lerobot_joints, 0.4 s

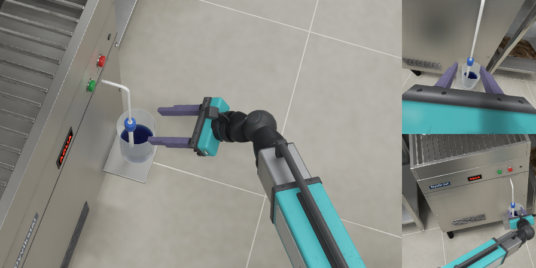R joints 60 65 90 66 -53 83, 555 -475 480, 83 1 -55, 1 -100 0, 68. Torso joints 364. Camera 379 139 1935, 5 -39 -92, -96 -28 7
{"j1.pos": 59.5, "j2.pos": 65.3, "j3.pos": 90.4, "j4.pos": 65.5, "j5.pos": -52.6, "j6.pos": 82.9, "grip.pos": 53, "t1.pos": 363.7}

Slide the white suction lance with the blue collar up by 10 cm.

{"j1.pos": 59.2, "j2.pos": 65.1, "j3.pos": 92.9, "j4.pos": 65.1, "j5.pos": -51.8, "j6.pos": 83.4, "grip.pos": 53, "t1.pos": 363.8}
